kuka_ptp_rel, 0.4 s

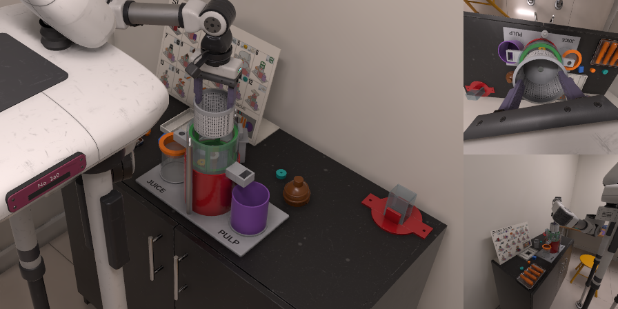R joints -69 107 63 128 60 99 95, 567 -2 320, 0 0 -100, -34 94 0, 69. Torso joints 670. Base. Camera -380 -844 1267, 58 48 -66, 67 -74 5

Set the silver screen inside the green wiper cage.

PTP_REL {A1 -0.11, A2 -0.34, A3 0.93, A4 0.60, A5 0.79, A6 -0.68, A7 -0.03}
GRIP(74.3)
